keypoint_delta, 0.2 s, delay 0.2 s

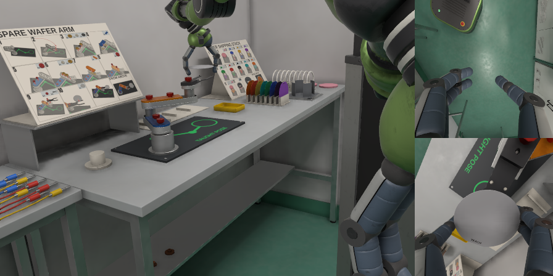R -32 192 1471, 0 100 0, -99 0 -17, 83, tips 0 -49 145, 12 52 146, -12 51 146. L 127 171 177, 0 100 0, 60 0 -80, 40, tips 0 29 145, 12 -28 146, -12 -28 147. Base. Camera 403, -2 30 95, 100 6 0

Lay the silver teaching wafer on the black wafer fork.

R502507497484501500514499501t500503500i500497500m500497500 L500500500503500497498500504t500500500i500500500m500500500 B500500500
